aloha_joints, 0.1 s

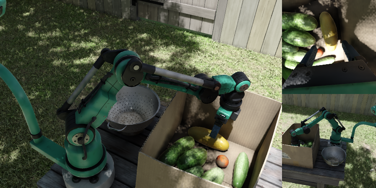R joints 44 39 114 6 95 46, 295 -261 99, 1 13 -99, 100 0 1, 64. Camera -300 -374 689, 64 42 -64, 55 -84 0
[0.771, 0.684, 1.998, 0.104, 1.654, 0.803, 0.84]

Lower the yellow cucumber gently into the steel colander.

[0.750, 0.729, 2.087, 0.096, 1.656, 0.801, 0.84]
